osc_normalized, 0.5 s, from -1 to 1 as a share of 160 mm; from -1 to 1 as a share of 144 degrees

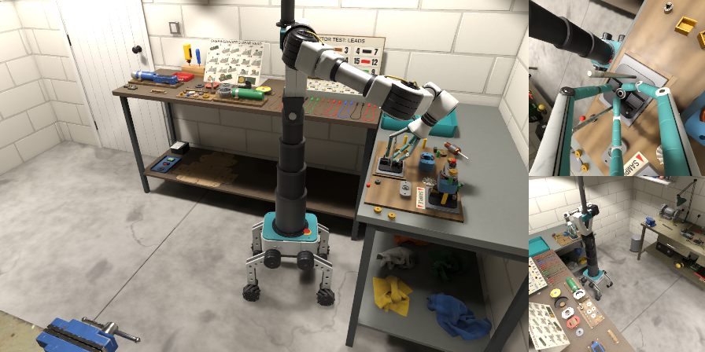R 425 -123 908, -48 13 -86, 83 -23 -50, 22, tips 0 -16 199, 15 9 200, -15 9 200. Base. Camera 22 -1445 1658, -9 83 -54, 100 9 -2

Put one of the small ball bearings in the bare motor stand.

[-0.001, 0.000, -0.018, 0.000, 0.000, 0.000, 0.93, 0.000, 0.000, 0.000, -0.017, -0.003, -0.002, 0.015, -0.008, -0.009, 0.000, 0.000, 0.000]
